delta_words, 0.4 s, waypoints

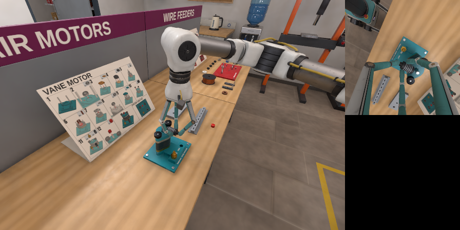R 27 400 426, 0 100 0, -88 0 47, 23, tips 0 -16 199, 17 8 199, -17 8 200. Base. Camera 1377, 2 61 79, 100 -4 0

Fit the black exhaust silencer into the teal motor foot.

R right 4 down 24 near 2 tipaway 0 close 16t500501500i495498499m505498498 B500500500
